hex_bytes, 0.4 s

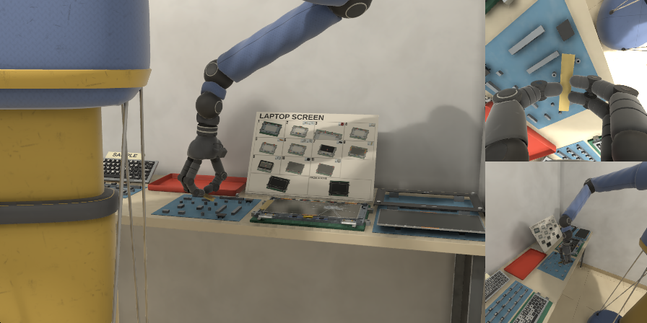R -119 396 1644, -9 99 5, -77 -4 -64, 9, tips 0 -17 158, 15 15 160, -15 14 160. Base. Camera 442, 0 18 98, 100 0 0

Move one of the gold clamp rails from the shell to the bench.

445ABC8768088A147CF46800800800800800800800800800800800800
